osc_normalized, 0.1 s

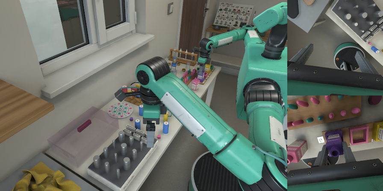R 369 -377 77, 0 0 -100, -18 -98 0, 37. L 419 555 314, 1 1 -100, 35 -94 0, 110. Base. Camera 255 1016 783, 31 -77 -56, -93 -38 0

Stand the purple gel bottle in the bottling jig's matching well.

[0.000, 0.000, 0.000, 0.005, 0.004, 0.015, 0.10, 0.000, 0.000, 0.000, 0.000, 0.000, 0.000, -1.00, 0.000, 0.000, 0.000]
